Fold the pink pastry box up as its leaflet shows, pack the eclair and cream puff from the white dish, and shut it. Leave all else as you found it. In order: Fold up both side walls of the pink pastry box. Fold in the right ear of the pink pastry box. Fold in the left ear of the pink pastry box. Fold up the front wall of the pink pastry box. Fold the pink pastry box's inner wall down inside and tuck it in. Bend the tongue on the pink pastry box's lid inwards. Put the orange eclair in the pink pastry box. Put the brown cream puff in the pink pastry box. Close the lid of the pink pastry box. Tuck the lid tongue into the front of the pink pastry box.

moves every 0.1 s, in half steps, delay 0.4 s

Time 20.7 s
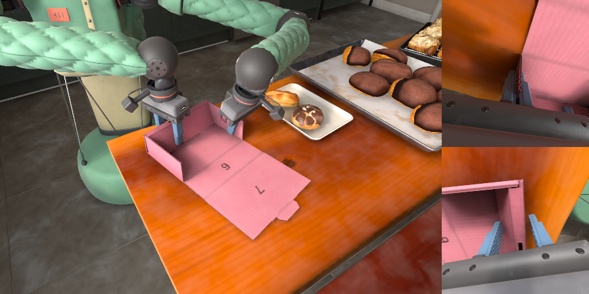C543 R471629389500600500424501564047e347549381 L510630399479595522430501428002e563600503

R500500502502500500490
R497498505502500500490
R494496507500500500490
R494494511502500502490
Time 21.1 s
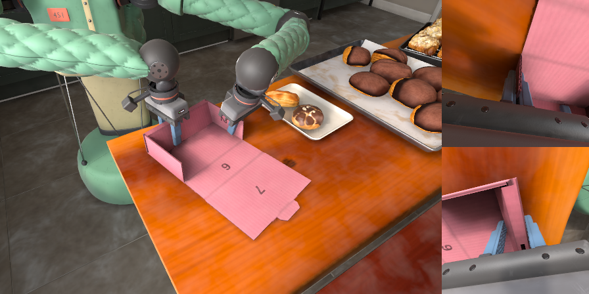C543 R471630390500600499427501569034e347548381 L510630399479595522431501428002e563600503

R492494510503500503490
R494494509503500503490
R495496505503500503490
R497496503503498503490
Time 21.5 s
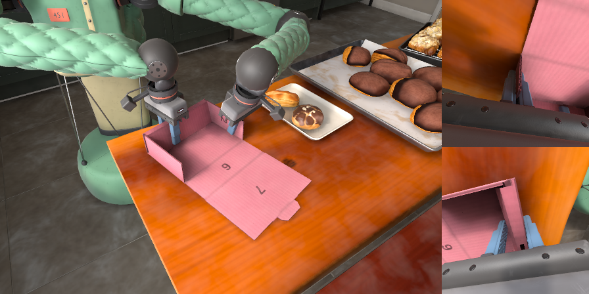C543 R470629390501600498428502569027e346548381 L510630399478595522431501428002e563600503

R500496502502498502492
R500496502502500500493
R500498500500500500493 L495512503500500500528
R500506500500500500493e508506502 L496502501
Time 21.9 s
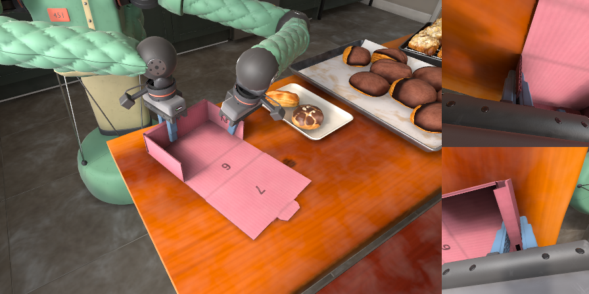C543 R469629392501600499428501569015e345548381 L510630399479595522431501428002e563600503

R502514500 L498492502
R500522502 L500484502
R498530502 L500488500
R498532502
